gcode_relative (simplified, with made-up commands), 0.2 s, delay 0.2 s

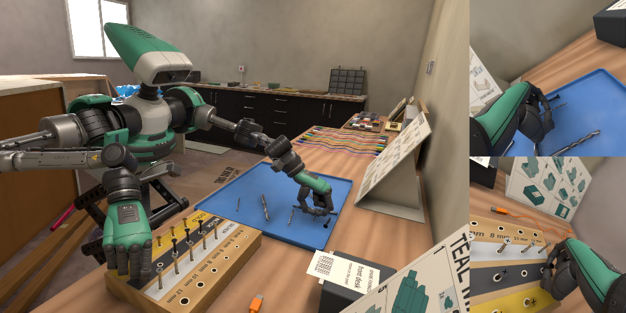R 520 -448 49, 7 -8 -99, 81 -58 10, 1, tips 17 33 106, 19 55 108, 6 44 66, -10 42 59, -22 41 54. L 726 3 15, 16 -4 -99, -98 -15 -15, 0, tips 18 -37 106, 20 -51 108, 6 -44 65, -10 -41 58, -22 -41 53. Base. Camera 862 -737 426, -46 83 -32, 87 49 4

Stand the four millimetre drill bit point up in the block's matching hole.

T1 G91 G1 X-0.2 Y11.9 Z10.9 A0.1 B0.0 C0.5 S12.4
T1 M100 (thumb) 0.0 1.2 -0.2
T1 M100 (index) -0.9 0.4 0.0
T1 M100 (middle) 0.0 0.4 1.8
T1 M100 (ring) 0.0 -0.5 1.5
T2 G91 G1 X-10.6 Y6.7 Z9.0 A-5.4 B3.7 C-2.4 S0.0
